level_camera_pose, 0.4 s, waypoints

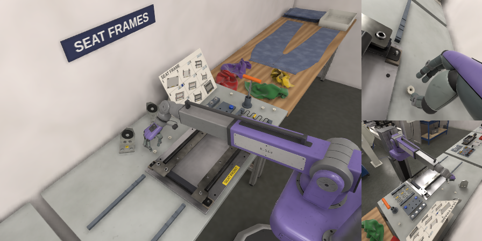R -179 944 832, 0 100 0, -86 0 -51, 31, tips 15 24 122, 24 71 123, 6 71 123, -9 32 78, -19 32 70. Base. Camera 999, -3 68 74, 100 4 0
R455736458500600500414500449031t500500500i500500500m500500500r500500500l500500500 B500500500

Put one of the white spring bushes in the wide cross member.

R455745458500600500414500449031
